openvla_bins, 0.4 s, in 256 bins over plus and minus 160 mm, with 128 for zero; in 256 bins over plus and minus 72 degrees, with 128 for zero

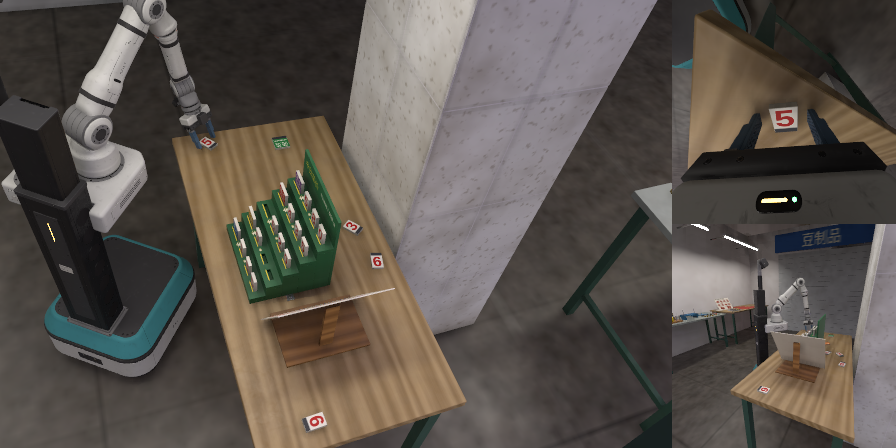R -482 -310 2215, 23 77 60, 54 -61 58, 66. Base. Camera 1572, 11 -63 -77

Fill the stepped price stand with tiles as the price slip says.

128 128 128 128 128 128 60 128 128 128
